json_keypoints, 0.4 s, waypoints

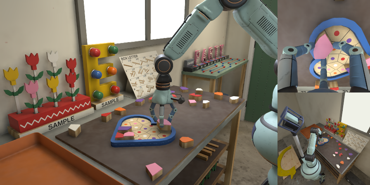R 408 285 68, 0 0 -100, 50 87 0, 51, tips 0 -34 146, 29 17 146, -28 16 146. Base. Camera -68 1015 481, 61 -73 -31, -77 -64 -2
{"arm": {"points": [407.6, 285.4, 188.0, 389.9, 254.4, 68.0, 425.2, 315.9, 67.9], "thumb": [0.0, -33.6, 146.3], "index": [29.5, 17.1, 146.3], "middle": [-28.4, 16.0, 146.3]}, "base": [0.0, 0.0, 0.000]}

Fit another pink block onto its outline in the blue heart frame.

{"arm": {"points": [406.8, 283.1, 174.2, 392.7, 258.5, 54.3, 420.6, 307.2, 54.1], "thumb": [0.0, -28.7, 144.9], "index": [23.5, 13.4, 144.7], "middle": [-21.7, 12.7, 144.2]}, "base": [0.0, -0.1, 0.000]}
